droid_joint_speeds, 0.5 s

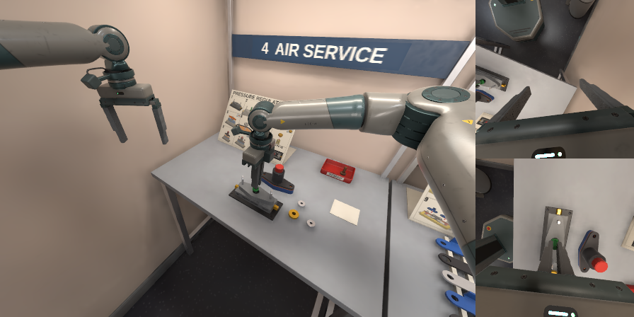R joints 103 18 -104 96 -79 79 17, 603 -29 945, 0 0 -100, 85 -53 0, 10. L joints 130 46 -122 93 117 -88 38, 611 344 1112, 0 0 -100, 0 100 0, 128. Torso joints 665. Base. Camera 143 8 1404, 80 5 -60, 7 -100 0

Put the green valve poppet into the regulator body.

[-0.01, 0.00, 0.00, 0.00, -0.01, 0.00, 0.00, 1.00, 0.00, 0.00, 0.00, 0.00, 0.00, 0.00, 0.00, 0.00, 0.000, 0.000, 0.000, 0.000]
